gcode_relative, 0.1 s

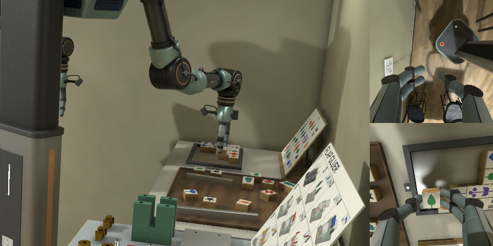R 479 -293 66, 0 0 -100, 90 43 0, 31, tips 0 -24 145, 12 24 146, -12 24 146. L 221 230 118, 0 0 -100, -82 -58 0, 25, tips 0 22 145, 12 -21 146, -12 -21 146. Base. Camera -1197 -1247 560, 81 54 -21, 57 -82 9

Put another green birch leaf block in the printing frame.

T1 G91 G1 X1.0 Y0.0 Z-7.0 A0.0 B-0.2 C0.3 S16.1
T1 M100 (thumb) 0.0 -1.0 0.7
T2 G91 G1 X0.0 Y0.0 Z0.0 A0.0 B0.0 C0.0 S26.0
